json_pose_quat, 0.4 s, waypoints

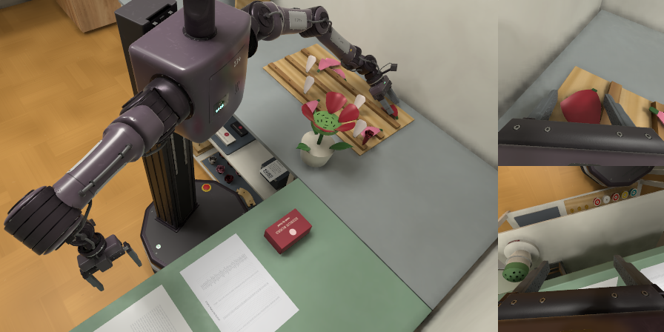R 70 -449 762, 42 0 -91, 42 89 19, 110. L 532 677 785, 82 -9 -57, -2 -99 12, 79. Base. Camera 507 -614 1822, -25 54 -81, 86 51 8
{"right": {"position": [0.070, -0.449, 0.762], "rotation": [0.209, 0.233, 0.948, 0.050], "gripper": 0.110}, "left": {"position": [0.532, 0.677, 0.785], "rotation": [0.060, 0.886, 0.019, 0.460], "gripper": 0.079}, "base": [0.000, 0.000, 0.000]}

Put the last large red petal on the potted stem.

{"right": {"position": [0.070, -0.450, 0.762], "rotation": [0.210, 0.235, 0.948, 0.050]}, "left": {"position": [0.533, 0.678, 0.783], "rotation": [0.060, 0.886, 0.020, 0.460]}, "base": [0.000, 0.000, 0.001]}
